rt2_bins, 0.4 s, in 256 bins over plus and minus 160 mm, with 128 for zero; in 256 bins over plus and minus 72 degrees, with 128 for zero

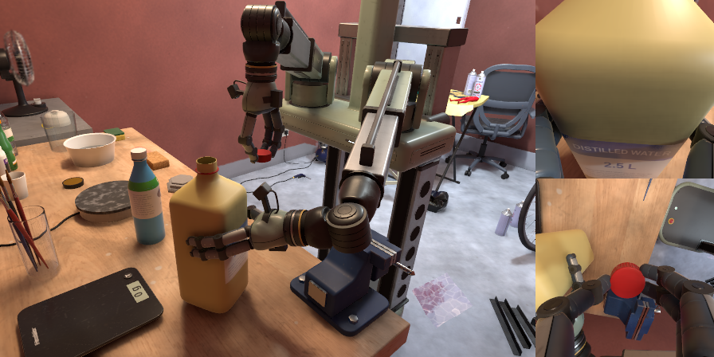R 564 212 259, 0 0 -100, -96 -28 0, 30, tips 0 -22 145, 12 25 146, -12 25 146. L 714 274 165, 48 -84 -26, -87 -49 0, 105, tips 0 62 147, 12 -60 147, -12 -60 147. Camera 982 761 529, -56 -71 -43, -79 62 1

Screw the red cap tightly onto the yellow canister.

0 126 123 186 128 128 133 224 128 128 128 128 128 128 128 128 128 76 97 138 128 128 129 73 128 128 128 128 128 128 128 128 128
